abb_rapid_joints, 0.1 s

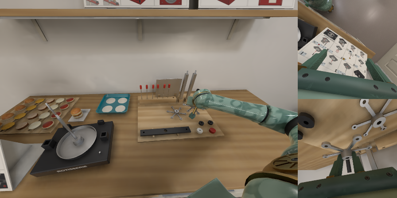R joints 25 74 -32 118 58 -95 112, 462 -490 993, 49 -46 -74, 68 73 0, 25. L joints 124 63 -95 50 149 -151 48, 450 601 1245, 0 0 -100, -1 100 1, 110. Torso joints 381. Base. Head -23 39. Camera 131 -33 1429, 72 -30 -63, -38 -92 0
T_ROB_R: MoveAbsJ [24.6,74.0,-32.3,117.5,57.9,-95.4,112.3], vmax, fine, tool0;
T_ROB_R: g_MoveTo 25.3;
T_ROB_L: MoveAbsJ [123.8,62.9,-95.4,49.9,148.7,-150.6,48.4], vmax, fine, tool0;
T_ROB_L: g_MoveTo 110.0;
Set_torso [380.9];
Set_base [0.0,0.0,0.0];
Set_head [-22.5,38.8];

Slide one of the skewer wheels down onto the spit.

T_ROB_R: MoveAbsJ [29.7,71.1,-32.9,123.2,62.5,-102.2,110.2], vmax, fine, tool0;
T_ROB_R: g_MoveTo 15.3;
T_ROB_L: MoveAbsJ [123.5,62.9,-95.3,49.9,148.5,-150.4,48.2], vmax, fine, tool0;
